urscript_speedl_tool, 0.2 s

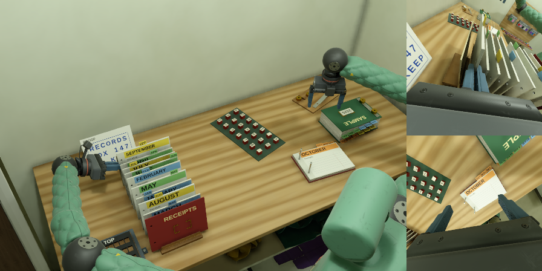R 467 1130 1330, 0 100 0, 100 0 -9, 102. L -316 1252 1122, 88 34 34, 43 -21 -88, 5. Base. Camera 1388, 0 70 72, 100 1 0

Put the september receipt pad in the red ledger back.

speedl(in_tool([-0.001, 0.002, -0.001, 0.00, 0.00, 0.00]), a=5) # right
rq_move(18) # right
speedl(in_tool([0.222, 0.007, -0.079, 0.00, 0.00, 0.00]), a=5) # left
rq_move(255) # left
set_base([0.000, 0.000, 0.00])
